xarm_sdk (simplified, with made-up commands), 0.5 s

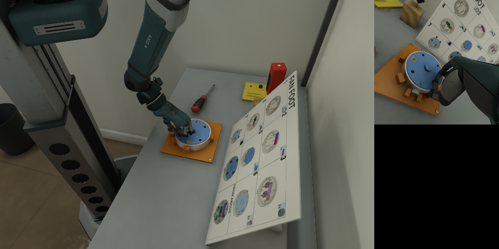R 303 -180 45, 1 -1 -100, 77 -63 1, 4, tips 17 33 106, 18 59 109, 7 45 63. Base. Camera 248 -704 632, 11 69 -71, 98 -21 -5
arm.set_servo_cartesian([303.0, -179.6, 45.5, 179.5, 0.1, 50.8])
arm.set_gripper_position(34)
arm.move_thumb(17.4, 33.2, 106.4)
arm.move_index(18.1, 59.1, 108.6)
arm.move_middle(6.5, 44.8, 62.5)
base.move(0.0, 0.0, 0.0)

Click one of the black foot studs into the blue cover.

arm.set_servo_cartesian([302.6, -178.7, 39.4, 179.5, 0.1, 50.8])
arm.set_gripper_position(0)
arm.move_thumb(18.2, 39.2, 103.2)
arm.move_index(20.1, 51.3, 103.5)
arm.move_middle(6.5, 44.9, 62.6)
